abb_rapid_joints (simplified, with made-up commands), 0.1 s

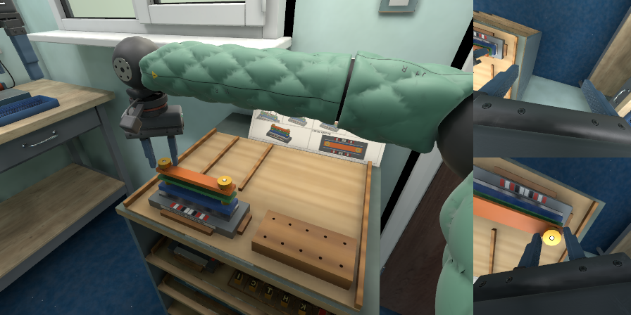R joints 102 15 -88 103 -78 92 -122, 654 153 127, 0 0 -100, -49 87 0, 38. L joints -8 128 26 114 130 -87 35, 589 404 324, 0 0 -100, 0 100 0, 110. Torso joints 474. Base. Camera 309 -170 431, 76 32 -56, 37 -93 -3
T_ROB_R: MoveAbsJ [101.9,15.1,-88.3,102.6,-78.1,91.9,-121.7], v10, fine, tool0;
T_ROB_R: g_MoveTo 38.2;
T_ROB_L: MoveAbsJ [-7.9,127.8,25.8,114.1,129.7,-86.9,34.6], v10, fine, tool0;
T_ROB_L: g_MoveTo 110.0;
Set_torso [474.1];
Set_base [0.0,0.0,0.0];

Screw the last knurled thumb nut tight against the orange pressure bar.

T_ROB_R: MoveAbsJ [101.7,15.1,-88.0,102.5,-78.3,92.4,-133.9], v20, fine, tool0;
T_ROB_L: MoveAbsJ [-7.9,127.8,25.8,114.0,129.8,-86.9,34.5], v10, fine, tool0;
